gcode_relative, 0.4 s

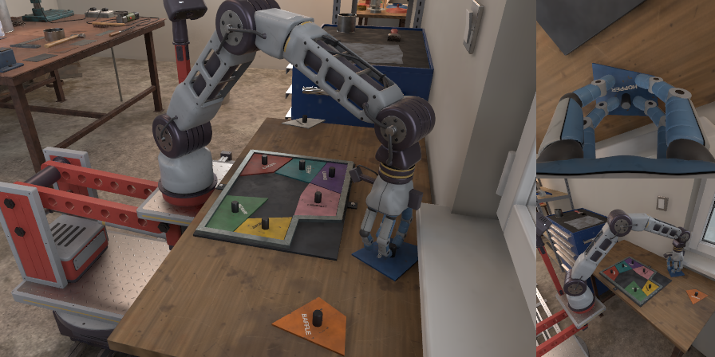R 883 -304 825, -1 0 -100, 45 89 0, 27, tips 18 -22 146, 18 21 146, -18 19 146, -18 -17 145. Base. Camera 838 -994 1352, -23 83 -50, 97 26 0

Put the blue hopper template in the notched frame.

G91 G1 X0.0 Y0.0 Z4.3 A0.0 B0.0 C0.0 S29.5
M100 (middle) 0.0 -7.2 -3.1
M100 (ring) 0.0 5.9 -2.9
